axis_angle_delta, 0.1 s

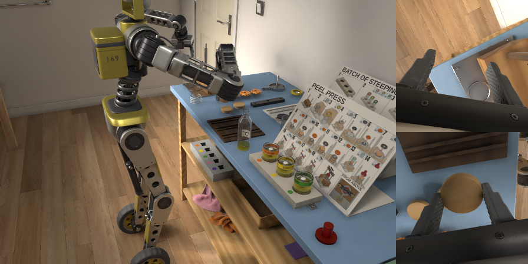R 402 -99 105, 0 0 -100, -100 -2 0, 54. L 384 367 170, 26 32 -91, 78 -62 0, 72. Base. Camera -234 -1356 716, 33 81 -49, 93 -37 0

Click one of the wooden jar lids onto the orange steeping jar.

right position: 1.4 -4.4 2.5; rotation: -0.21 0.91 -0.37 0.2; gripper: 4.4
left position: 0.0 0.0 0.0
base: 0.0 0.0 0.0
